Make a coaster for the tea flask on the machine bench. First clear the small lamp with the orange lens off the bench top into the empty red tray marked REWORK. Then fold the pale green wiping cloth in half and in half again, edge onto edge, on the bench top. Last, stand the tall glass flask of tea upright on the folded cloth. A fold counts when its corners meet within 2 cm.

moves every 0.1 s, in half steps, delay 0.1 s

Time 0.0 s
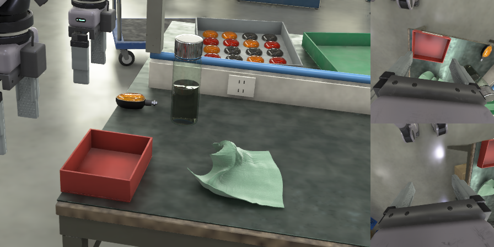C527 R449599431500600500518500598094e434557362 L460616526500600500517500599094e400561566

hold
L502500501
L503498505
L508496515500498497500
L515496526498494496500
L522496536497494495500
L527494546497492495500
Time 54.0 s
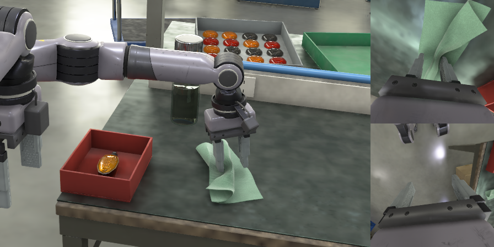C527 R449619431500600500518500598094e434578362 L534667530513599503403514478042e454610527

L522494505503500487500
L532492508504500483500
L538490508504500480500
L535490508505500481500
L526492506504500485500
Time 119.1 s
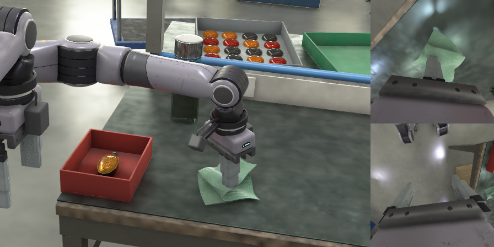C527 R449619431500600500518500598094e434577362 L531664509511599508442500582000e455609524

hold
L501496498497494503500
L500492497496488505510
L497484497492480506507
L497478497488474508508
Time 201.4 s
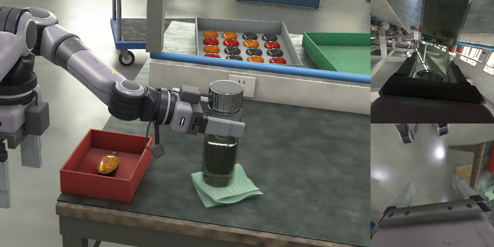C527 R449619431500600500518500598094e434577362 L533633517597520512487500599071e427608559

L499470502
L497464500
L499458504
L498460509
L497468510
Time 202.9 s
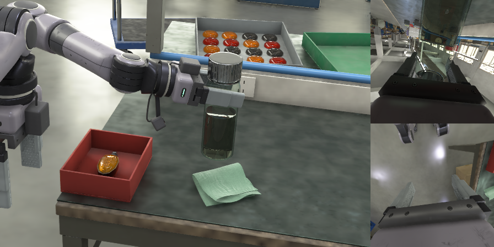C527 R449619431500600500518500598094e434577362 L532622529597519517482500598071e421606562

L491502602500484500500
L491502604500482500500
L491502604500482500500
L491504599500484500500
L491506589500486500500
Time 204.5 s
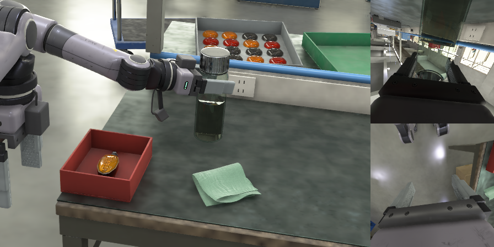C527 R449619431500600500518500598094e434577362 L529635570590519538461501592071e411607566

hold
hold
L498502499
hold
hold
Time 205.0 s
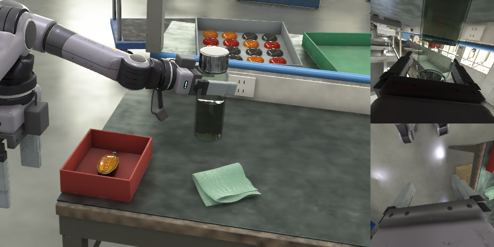C527 R449619431500600500518500598094e434577362 L529635570591519538461501592093e411607566

hold
hold
hold
hold
L498500499
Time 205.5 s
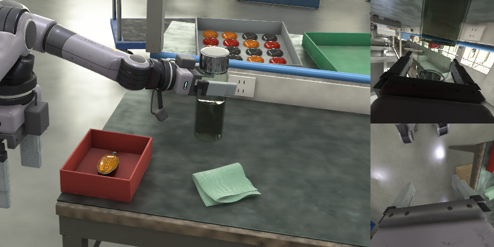C527 R449619431500600500518500598094e434577362 L529635570590519538461500592093e411607566

L491496495
L479490491
L462482484
L445476478
L436474473
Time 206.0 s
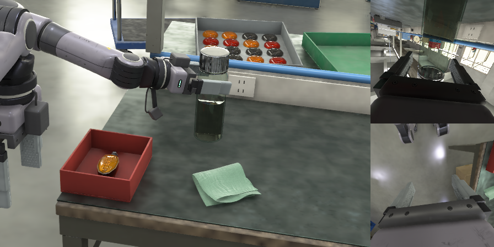C527 R449619431500600500518500598094e434577362 L525633568590519538461500592093e407606568

L435474469
L440476463499500504500
L449480452498500509491
L471492434496500520500
L493508421494500529483
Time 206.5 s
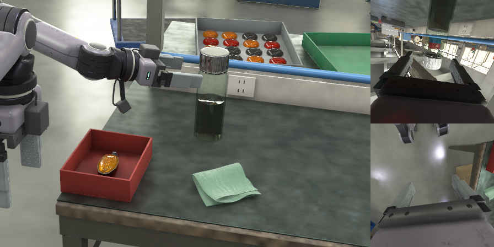C527 R449619431500600500518500598094e434577362 L508627559590522538461500592093e395604570

L509518414493500533500
L515522419492500535493
L522524427491500536500
L527526434492500535490
L531530440492502535500e583500465
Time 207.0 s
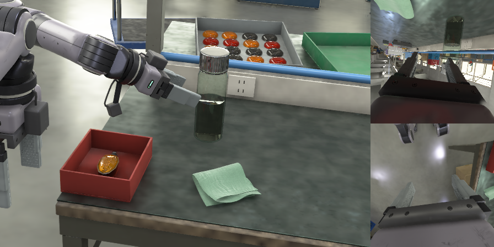C527 R449619431500600500518500598094e434577362 L510631539579549536462494592069e411606566

L533534447492502535491e576498462
L538534454492500535500e576498456
L540538458492500535492e571502452
L542538462492500535500e566502448
L539538465493500533491e566500443
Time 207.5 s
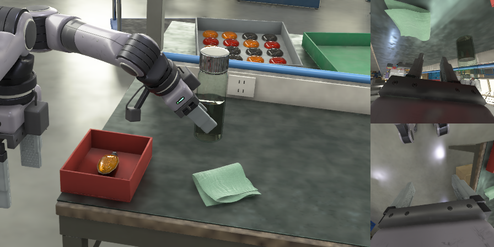C527 R449619431500600500518500598094e434577362 L519640525559574531465488593042e432606555

L539538465493500533500
L538536467492500532497
L530526473492500525500
L520518483497500516500
L511508493499500507500
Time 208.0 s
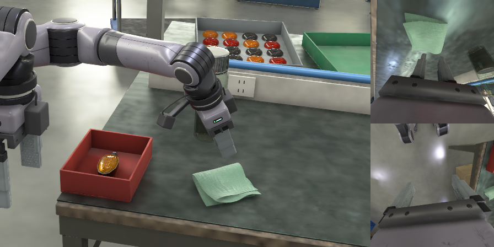C527 R449619431500600500518500598094e434577362 L529649517535590526470485594030e447606539

hold
hold
hold
L500500500
L501500498500500500495
L508506496496498499500
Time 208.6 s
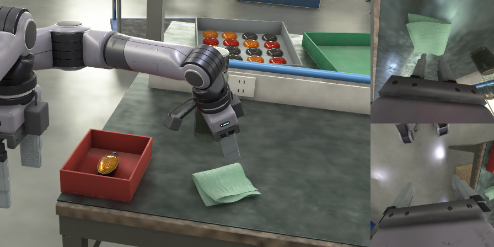C527 R449619431500600500518500598094e434577362 L530650515532591525470484594030e449606536

L519514490490494499485
L537528481482490500500
L551536473473486501478
L558540471469484500500
L557540472470484498495
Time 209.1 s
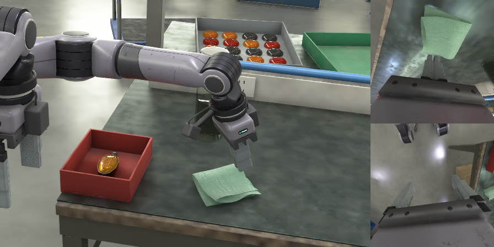C527 R449619431500600500518500598094e434577362 L539656511529595513462499593004e453609529

L545536477476488498500
L530532483486492498500
L515528492493494499500
L507526495
L504524501498500499500
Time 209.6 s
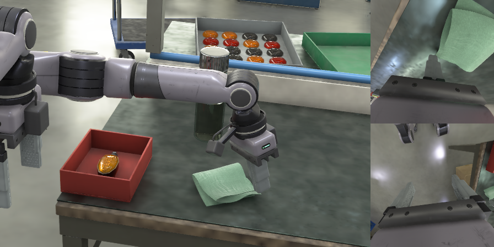C527 R449619430500600500518500598094e434577362 L547665506529596501454513588000e459611511

L502522501
L497514503
L492504506
L488506508
L487504510
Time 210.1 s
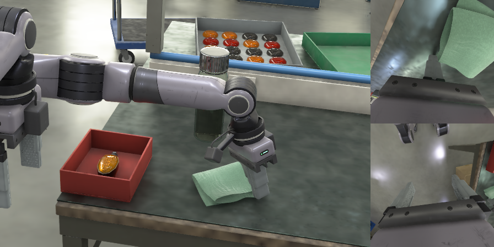C527 R449619430500600500518500598094e434577362 L547668507530596500455514588000e459613512

L487504510
L487504510
L487504510
L490504509
L492504506
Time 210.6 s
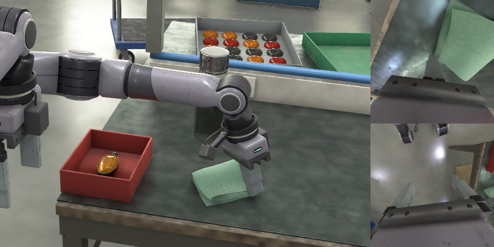C527 R449619430500600500518500598094e434577362 L544668509530595500455514588000e456615520

hold
hold
hold
L499496502
L497486503502500501510
L495476503504502501506
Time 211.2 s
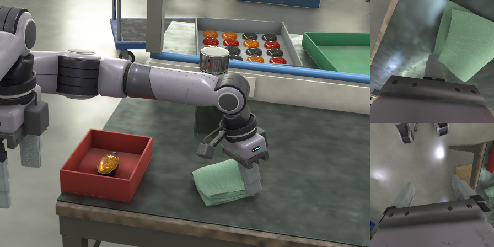C527 R449619431500600500518500598094e434577362 L543668509529596500455514588000e456615521

L488468505508504499514e494480523
L474462512518510500500
L462456518526514500525
L454452521530516502500
L455450523531516500528
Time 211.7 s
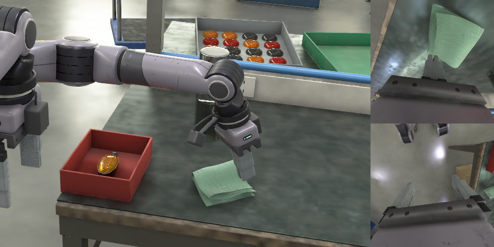C527 R449619431500600500518500598094e434577362 L538659512530595510461503592002e453610529

L465462517526514500500
L475474511517510501500
L488488505
hold
hold
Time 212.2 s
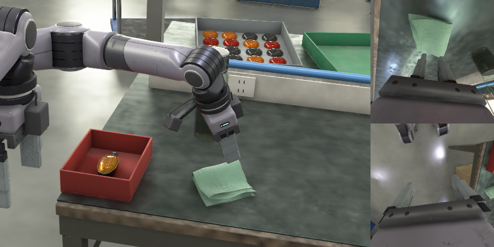C527 R449619431500600500518500598094e434577362 L530650515532591525470485594030e449607536

L500500500500500500500
hold
L499498502501500498503
L493494505502500494500
L486488514503500490512
L472478524504500480500
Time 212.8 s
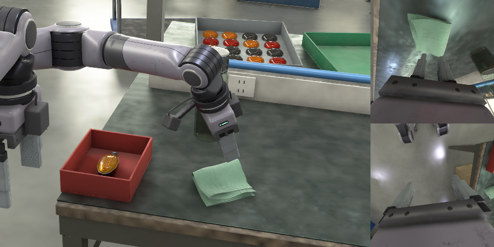C527 R449619431500600500518500598094e434577362 L530650516533591526470484594030e448607538

L463468532506500471521
L458462535507500467500
L456462537508500465509
L456464537508500465500
L458464538508500465509
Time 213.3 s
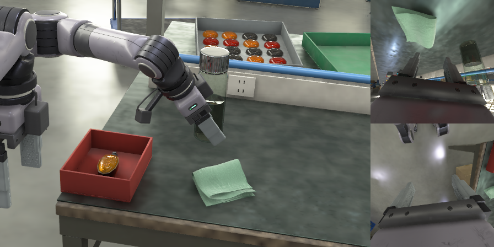C527 R449619430500600500518500598094e434577362 L520641524555578530466488593060e434606553

L461466543507500467500
L465470549507498467507
L468474557508498465500
L473478561508500465508
L478482570508500465500
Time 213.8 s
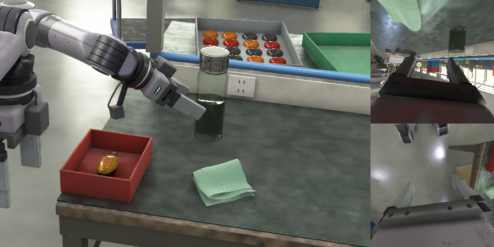C527 R449619431500600500518500598094e434577362 L510633536577554535462493592076e414606565

L483486577508500465507e422492519
L486490579507500467500e430494515
L488492574507500470503e443494510
L492494556506500477500e462496508
L493498536504500485500
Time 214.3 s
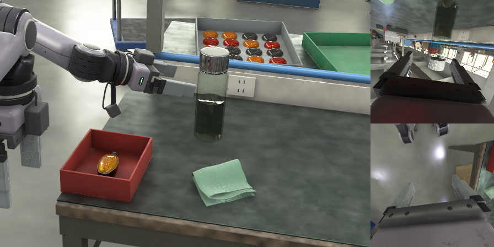C527 R449619430500600500518500598094e434577362 L506629555589526538461499592094e395603570

L496498517
hold
hold
hold
L512506505
